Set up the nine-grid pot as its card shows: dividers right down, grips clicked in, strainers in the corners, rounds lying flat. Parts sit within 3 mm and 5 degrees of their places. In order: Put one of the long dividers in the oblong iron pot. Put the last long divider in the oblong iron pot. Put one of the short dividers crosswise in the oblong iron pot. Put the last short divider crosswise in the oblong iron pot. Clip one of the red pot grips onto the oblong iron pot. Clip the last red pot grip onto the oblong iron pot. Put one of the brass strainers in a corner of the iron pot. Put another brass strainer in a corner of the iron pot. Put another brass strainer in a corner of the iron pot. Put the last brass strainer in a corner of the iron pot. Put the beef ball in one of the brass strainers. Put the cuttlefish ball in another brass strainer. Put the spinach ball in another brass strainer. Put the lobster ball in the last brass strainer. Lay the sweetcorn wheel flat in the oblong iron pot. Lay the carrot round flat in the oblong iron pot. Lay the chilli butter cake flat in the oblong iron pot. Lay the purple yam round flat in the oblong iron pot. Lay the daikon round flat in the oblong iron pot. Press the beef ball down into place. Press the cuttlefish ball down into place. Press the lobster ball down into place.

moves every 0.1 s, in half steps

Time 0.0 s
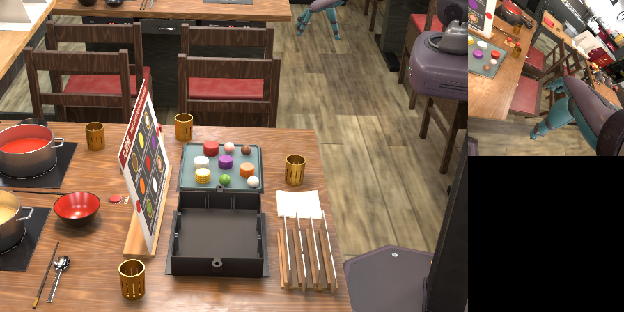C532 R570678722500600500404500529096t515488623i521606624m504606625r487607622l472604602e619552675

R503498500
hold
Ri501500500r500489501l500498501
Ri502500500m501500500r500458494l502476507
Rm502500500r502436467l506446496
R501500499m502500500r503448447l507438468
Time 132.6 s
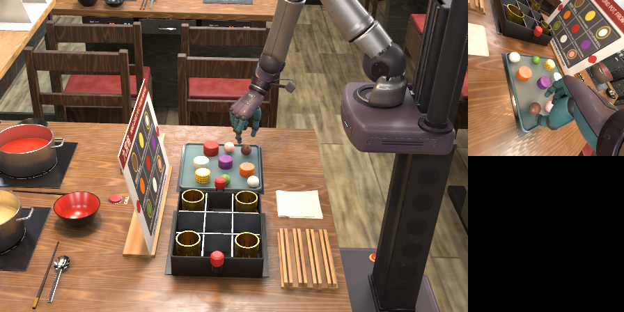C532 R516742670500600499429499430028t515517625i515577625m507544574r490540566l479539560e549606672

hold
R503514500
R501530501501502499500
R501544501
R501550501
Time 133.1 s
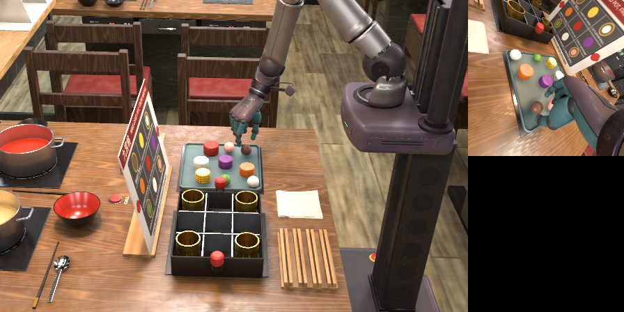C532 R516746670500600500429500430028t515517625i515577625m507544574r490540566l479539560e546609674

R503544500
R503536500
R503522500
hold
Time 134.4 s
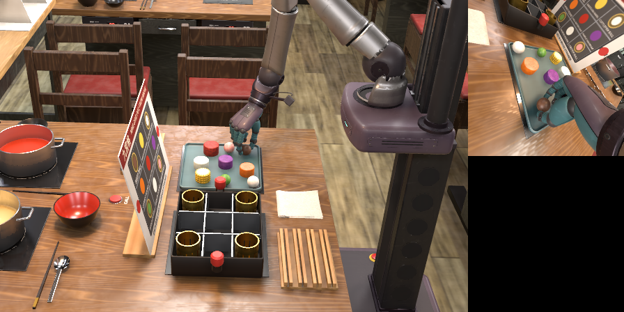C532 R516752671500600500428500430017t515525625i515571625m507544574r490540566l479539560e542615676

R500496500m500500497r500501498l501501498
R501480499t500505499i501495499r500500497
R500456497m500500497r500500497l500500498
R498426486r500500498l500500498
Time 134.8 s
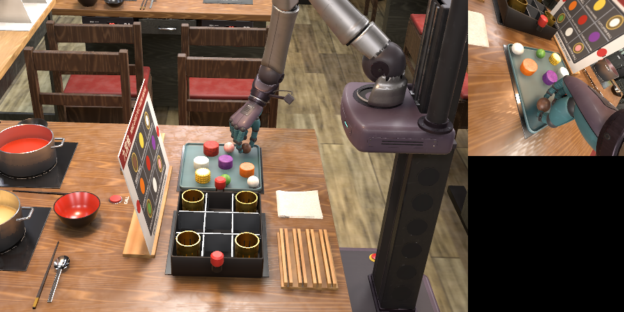C532 R516750670500600500428500430016t515525624i515570625m507544571r490540563l479540557e544613675

R493402471i500496500m500500498
R485396444
R476402419
R469424393499502501500
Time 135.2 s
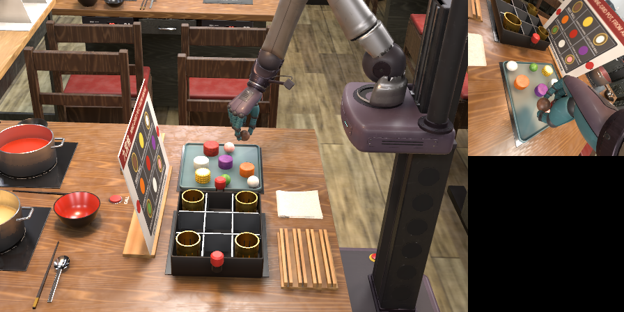C532 R514736665500600500428500430016t515525624i515570625m507544569r490540562l479540556e554600666

R464444379500506500500
R461466369500508500500
R461482363500508500500
R462492362499506501500
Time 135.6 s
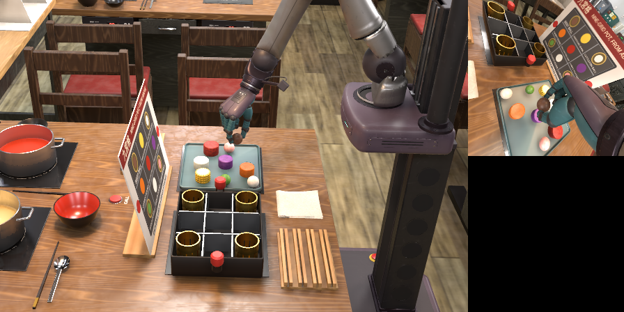C532 R507728643500600500426501433016t515525624i515570626m507544569r490540562l479540556e559595655

R461496363499506501500
R461496363499506501500
R460496362500506500500
R460498362500506500500
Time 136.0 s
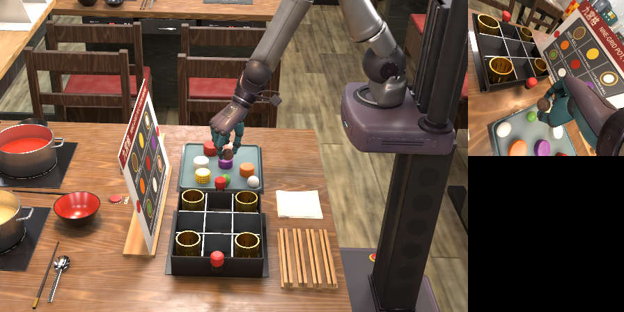C532 R501727621500600500424500435016t515525624i515570626m507544569r490540562l479540556e557596647

R460498362
R460498362500506503500
R460498362500506503500
R460496362500506503500
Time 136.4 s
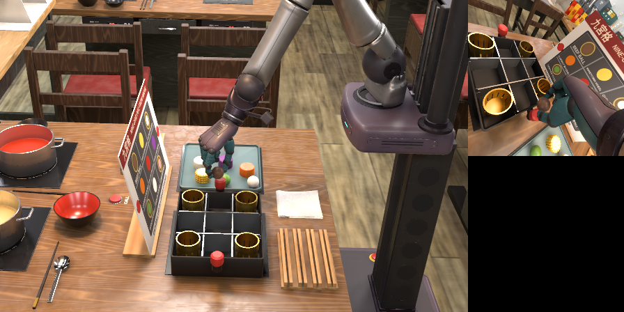C532 R494727598500600500422500438016t515525624i515570626m507544569r490540562l479540556e554599636

R458496363499506501500
R459496365500506500500
R458496363500506500500
R458498363499508501500
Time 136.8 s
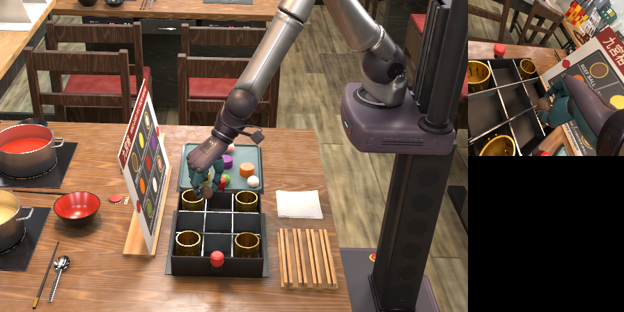C532 R487727576500600501420501440016t515525624i515570626m507544569r490540562l479540556e550605626

R459502365499508501500e474552435
R462506370e471560440
R464512379e467564449
R473518406e473558455
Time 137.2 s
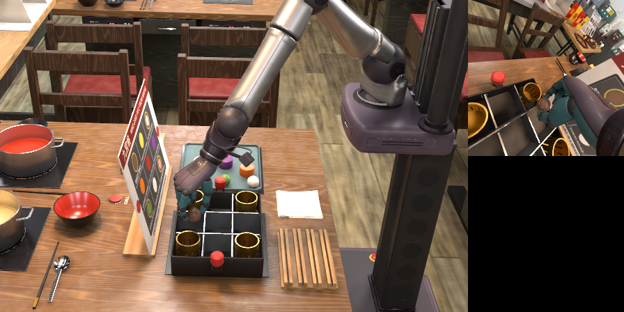C532 R481729554500600500418501443016t515525624i515570626m507544569r490540562l479540556e546614617

R482520435e479548462
R491516465e490530474
Re495516486
hold
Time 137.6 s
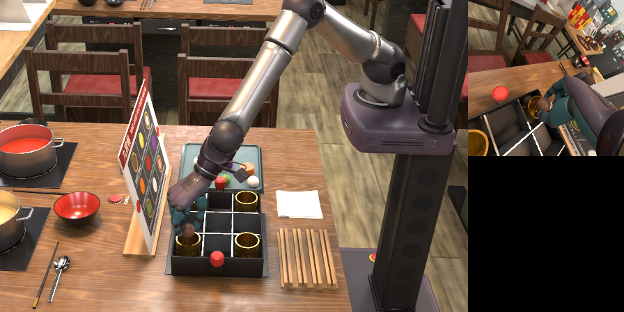C532 R479732546500600500418500443016t515525624i515570626m507544569r490540562l479540556e543620613

hold
hold
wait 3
R501496504
hold
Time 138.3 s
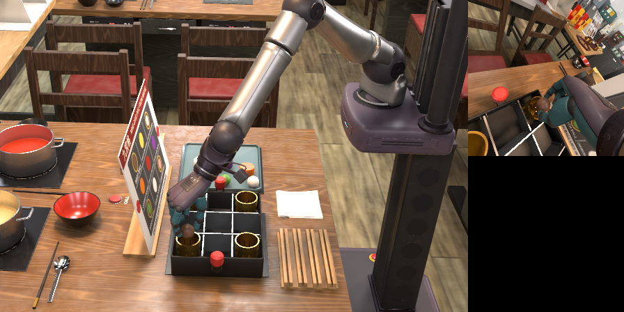C532 R478732545500600500418500443016t515525624i515570626m507544569r490540562l479540556e543620612

hold
R503498503
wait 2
R503504500
R501512499t500503499i501497499
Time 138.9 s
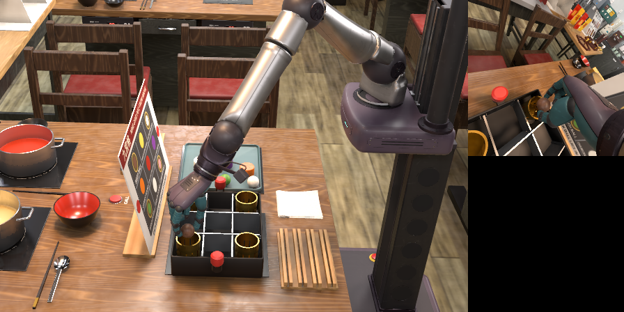C532 R479732545500600500418500443016t515525624i515570626m507544569r490540562l479540556e543620612

R501518499m500500501
R500520500t500502500
Ri500498500r500500501l500500501
Rm500500501
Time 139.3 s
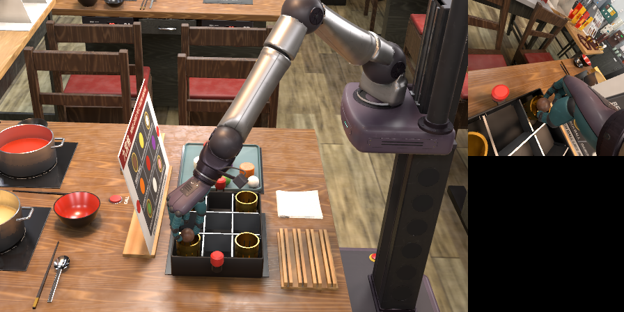C532 R478735545500600500418500443017t515525625i516570625m507544570r490540562l479540556e543622611

R504500502
Rm500500501r500500501
hold
hold
Rt500501500i500499500
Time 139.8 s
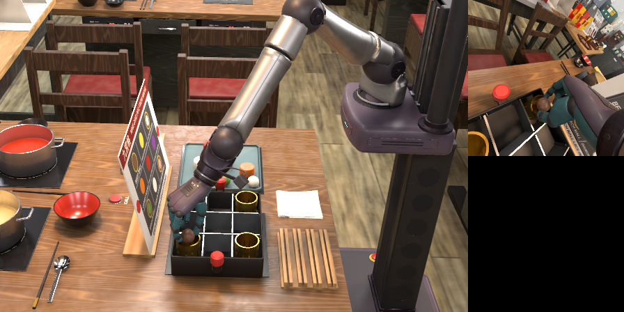C532 R479735545500600500418500443017t515525625i515571626m507543571r490540563l478540557e543622610

Rt500500499i500499500
Rt500498500i500502500
Rt500496500i500504500
hold
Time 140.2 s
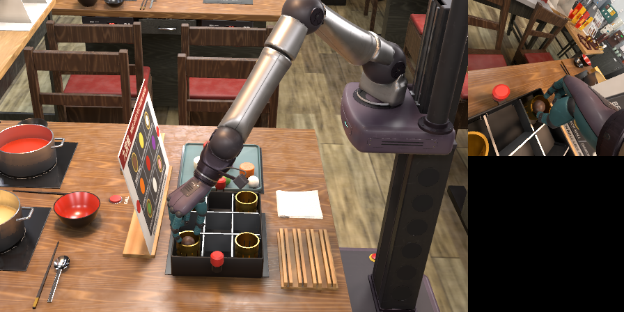C532 R479735545500600500418500443021t515522625i515573626m507544571r490540563l478540557e543622610

Rt500497500i500501500m500500501l500500501
R501498501i500499500m500500502r500500501
Rr500500502l500500501
R504492507m499500502l500500501
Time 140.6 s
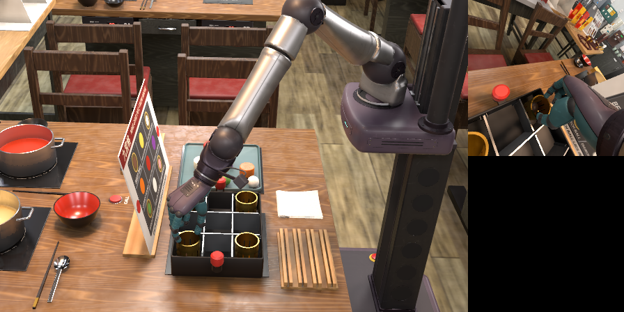C532 R478735545500600500418500443023t515520625i515573626m507543573r490540565l478540558e543622610

R510478518
R523470541t500496500i500503500r500500501
R537468571l501499501
R553476598
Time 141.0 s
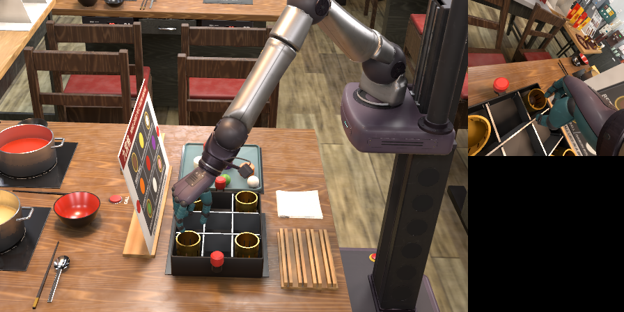C532 R482731552500600500418500443027t515517625i515576626m506543574r490540566l479539559e546616612

R563484615
R568490624500502500500
R569494628
R568496630e560458495
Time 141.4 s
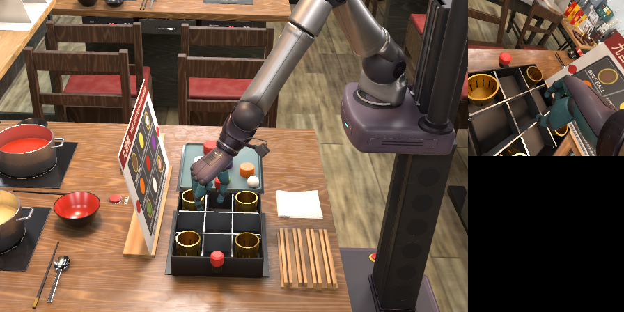C532 R492730572499600500417499444028t515517625i515576626m506543574r490540566l479539560e557606612

R569498631e548464503
R569500631e538470509
R571500630e527472519
R569500628e520476525
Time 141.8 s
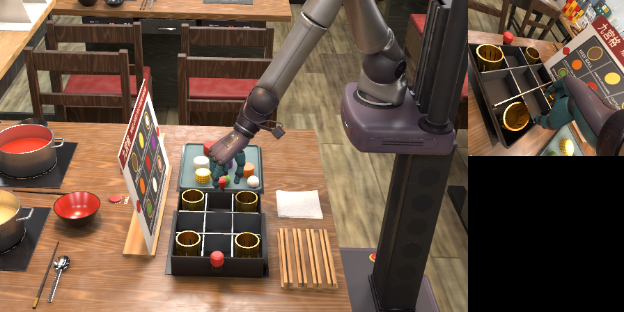C532 R502730593499600500417499444028t515517625i515576626m506543574r490540566l479539560e564601613

R569502628e511480530
R569506628e498486531
R568514627e486494529
R564526620e465512521
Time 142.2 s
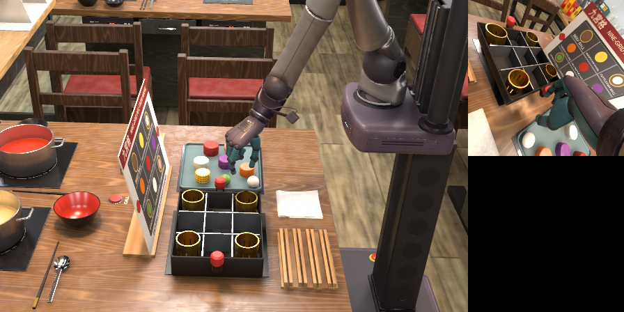C532 R513731614499600500417499444028t515517625i515576626m506543574r490540566l479539560e565598618

R559544608e444532510
R548554586e432548499
R532556557e433554491
R517544531e450546489
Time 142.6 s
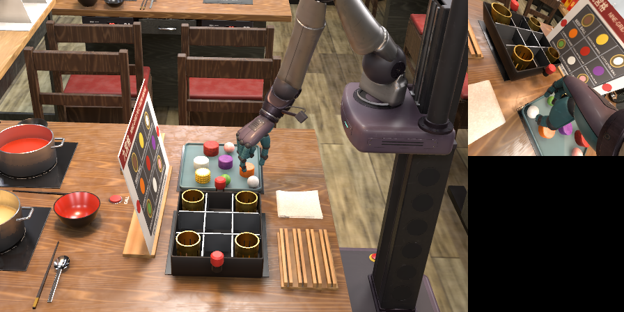C532 R519739627499600500417499444028t515517625i515576626m506543574r490540566l479539560e555604619

Re471528491
hold
R503502503
hold
hold
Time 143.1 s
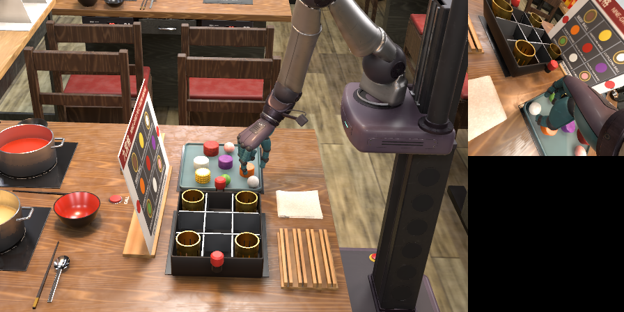C532 R520742628499600500417500444028t515517625i515576626m506543574r490540566l479539560e552608617

hold
hold
R501514501
R500530503500498497500
R500544503
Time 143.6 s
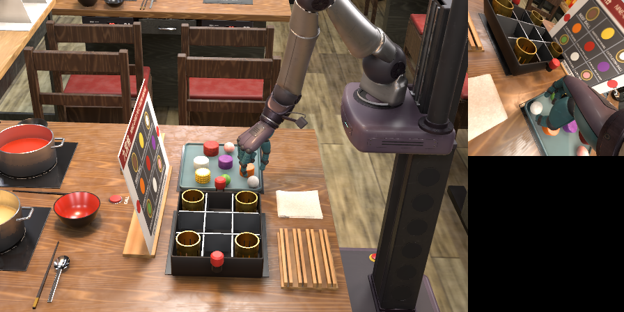C532 R520744628500600500417500444028t515517625i515576626m506543574r490540566l479539560e550610617

R501548501
R504544502
R503534503
R501522501
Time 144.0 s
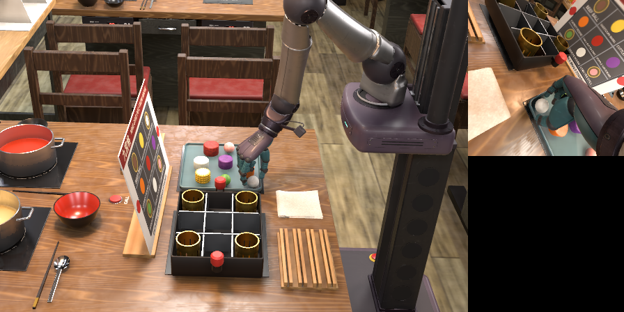C532 R520751628501600500418501443028t515517625i515576626m506543574r490540566l479539560e544617615

R501510501
hold
Rt501507500i500494500
hold
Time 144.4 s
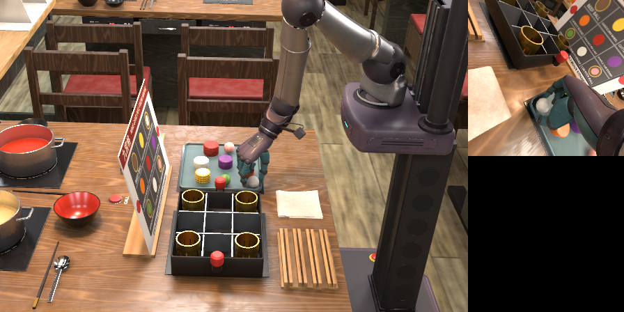C532 R520752628501600500418501443024t515519625i515574626m506543574r490540566l479539560e543619615

Rt500506500
Rt500505500i500494500
Rt500505500i500494500
Ri500496500
Rt500504499i500495499r500500499l500500499
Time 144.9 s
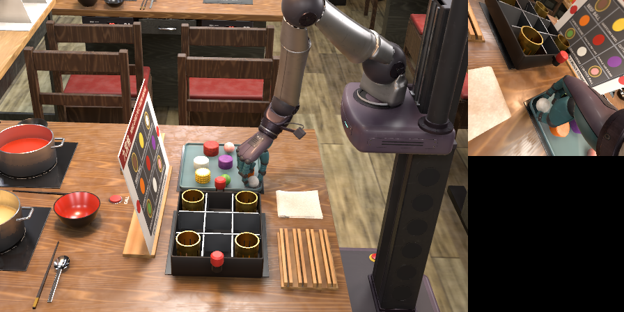C532 R520752628501600500418501443017t515524625i515569626m506543574r490540566l479539560e543619615

Rm500500498r500500498l500501498
R501498501m500500497r500500497
R501482501i500496499l500501498
R500460500e531460507
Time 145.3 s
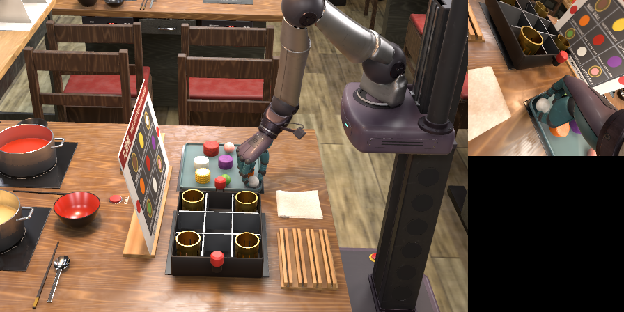C532 R520752628501600500418501443017t515524625i515569626m506544571r490540564l479540558e543618615

R495428494m500500498r500501498l500500498e560426516
R484404485
R464394468500502500500
R446400452500504500500
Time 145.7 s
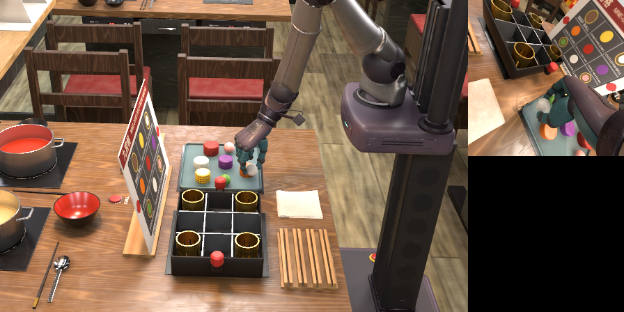C532 R518741626501600500418501443017t515524625i515569626m506544569r490541562l479540556e555605619

R427418434500508500500
R412440420501512501500
R404462414501516501500
R400478409500516503500
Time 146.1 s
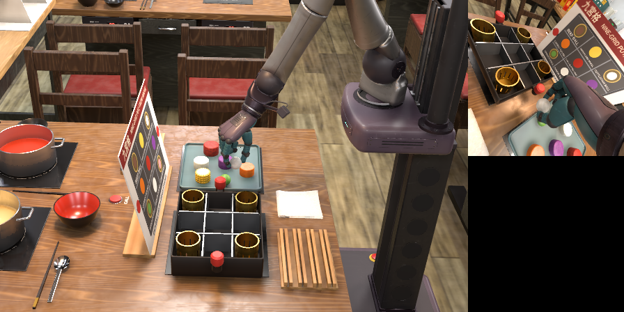C532 R505728613501600501415501448017t515524625i515569626m506544569r490541562l479540556e564597622

R400492407499516501500e476524476
R400498407499516501500
R404506411499514501500
R412510420499512501500
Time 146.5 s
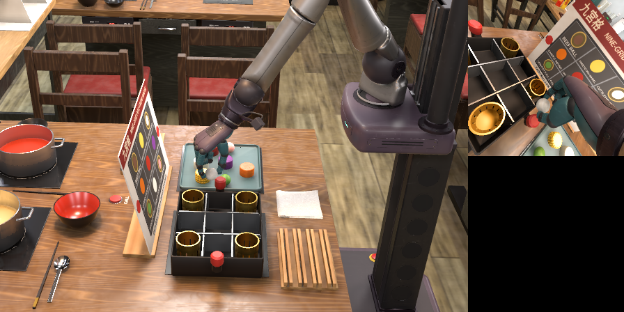C532 R489728598501600500410501456017t515524625i515569626m506544569r490541562l479540556e559601619

R431516438
R453520456
R474516477
hold
